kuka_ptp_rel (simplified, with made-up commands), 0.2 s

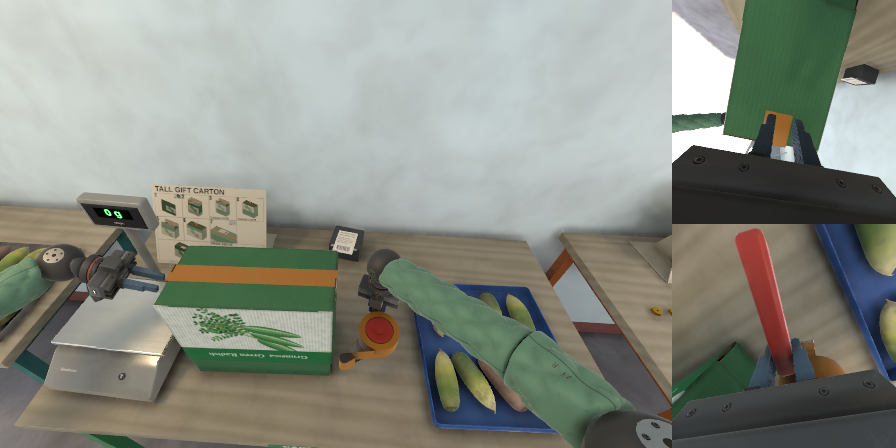R joints 83 49 -104 82 85 -68 -125, 883 -394 133, 5 -2 -100, -33 -94 0, 22. L joints 52 50 -58 93 134 -56 -75, 818 170 295, 2 -96 -29, 100 2 -1, 24. Torso joints 763. Base. Camera 389 -284 915, 74 3 -68, 6 -100 2

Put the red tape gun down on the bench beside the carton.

R: PTP_REL {A1 -3.22, A2 -1.88, A3 0.00, A4 -3.42, A5 0.77, A6 1.78, A7 -0.67}
R: GRIP(0.0)
L: PTP_REL {A1 -4.02, A2 -1.60, A3 1.60, A4 -2.16, A5 2.87, A6 -0.09, A7 -5.60}
